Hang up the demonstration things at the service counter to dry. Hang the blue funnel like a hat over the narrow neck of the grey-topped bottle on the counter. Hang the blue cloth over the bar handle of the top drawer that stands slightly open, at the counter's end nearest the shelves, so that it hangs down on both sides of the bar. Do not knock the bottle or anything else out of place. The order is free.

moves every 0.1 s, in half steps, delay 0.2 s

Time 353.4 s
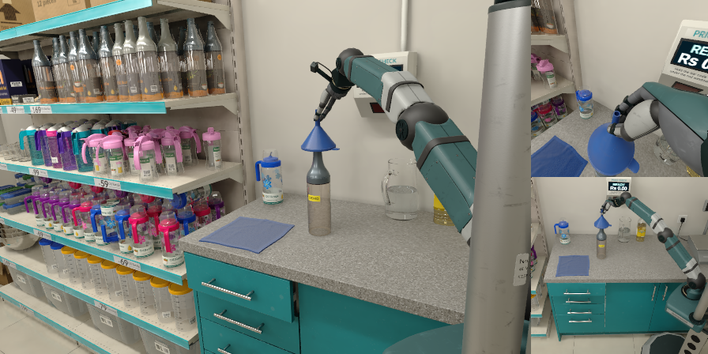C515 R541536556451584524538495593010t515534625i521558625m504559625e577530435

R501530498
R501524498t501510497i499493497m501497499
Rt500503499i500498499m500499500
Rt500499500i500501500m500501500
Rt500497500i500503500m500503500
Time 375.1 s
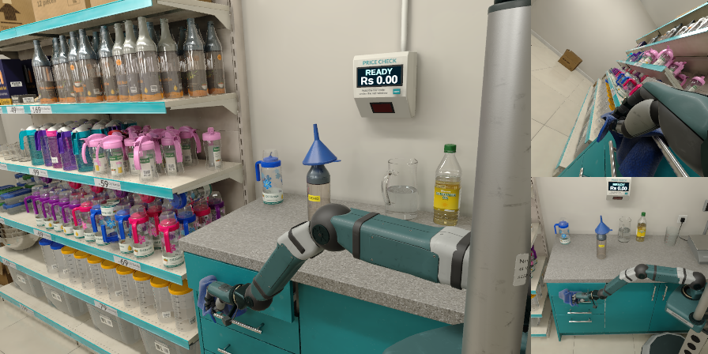C515 R448671506463585537440448560003t514539624i521557626m504557624e531578429

Rt500497500i500502500m500505501
hold
hold
Rt500501500
hold
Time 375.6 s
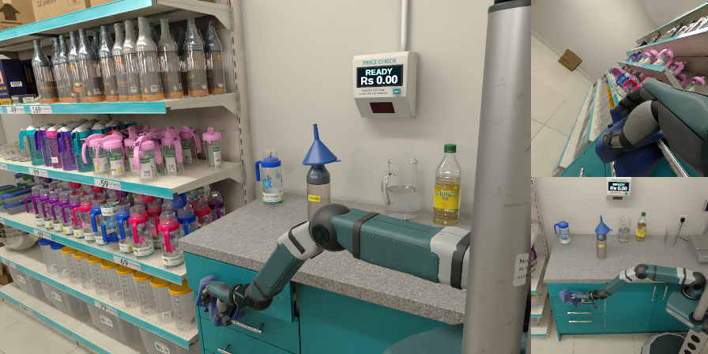C515 R448671506463585537440448560043t515517624i521576625m504576625e531578429

hold
hold
hold
R493480483500498500500t500497500i500503500m500503500
R487460462500494500500t500494500i500506500m500506500
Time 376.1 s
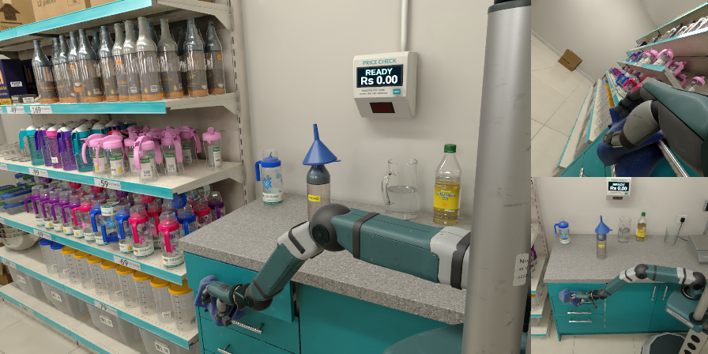C515 R448671506463585537440448560042t515518624i521575625m504575626e531578429

R487444449502494501500
R497438444500494500500t500495500i500504500m500505500
R516432440500494500500t500496500i500504500m500504500
R535426438t500495500i500505500m500505500
R552424439
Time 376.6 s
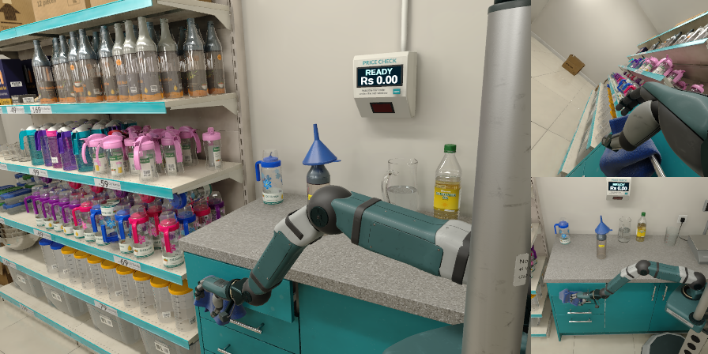C515 R446661497461585536438447557054t515513624i521581625m504581626e530565426

R560424440t500496500i500504500m500504500
R562426440
R560426440t500497500i500503500m500503500
R553436448
R543448457498500499500
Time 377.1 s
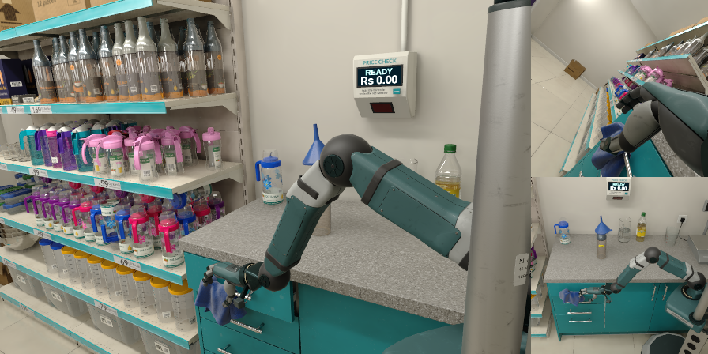C515 R459641481460584535437447556066t515507624i521587625m504587626e536538418

R525470475
hold
R500500500
hold
hold
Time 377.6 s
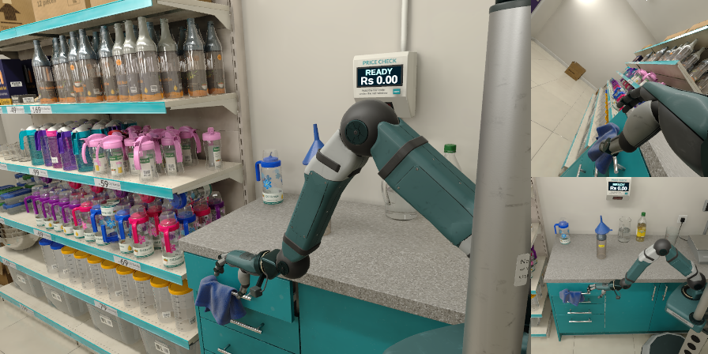C515 R468630472460585535437447556069t515505624i521589625m504589626e543525411

hold
hold
hold
hold
hold
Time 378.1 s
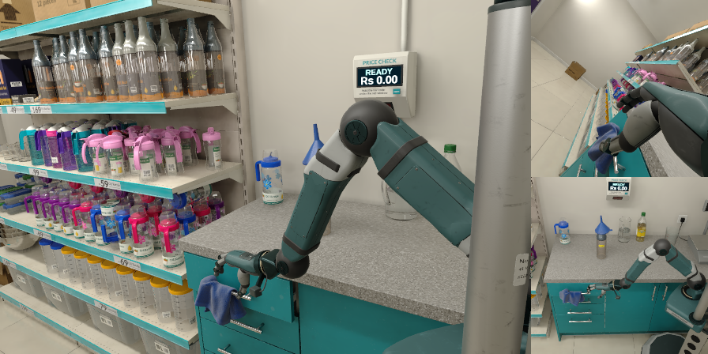C515 R468630472460585535437447556069t515505624i521589625m504589626e543525411

hold
hold
hold
hold
hold
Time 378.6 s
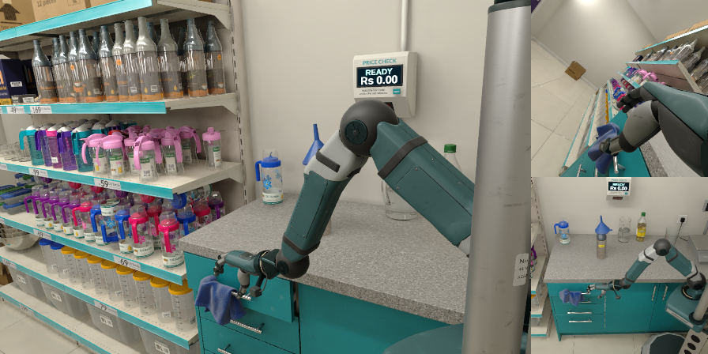C515 R468630472460585535437447556069t515505624i521589625m504589626e543525411

done
